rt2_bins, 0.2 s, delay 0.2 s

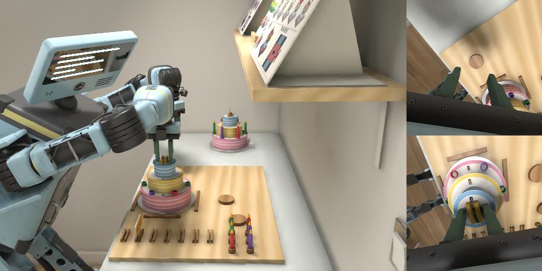R 424 23 180, -1 0 -100, 100 0 -1, 33. L 421 278 197, 1 0 -100, 71 -71 0, 50. Base. Camera 628 -1207 676, -5 95 -32, 100 5 -2

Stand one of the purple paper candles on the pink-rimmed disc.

0 128 128 138 127 126 128 178 128 128 128 128 128 128 139 128 128 128
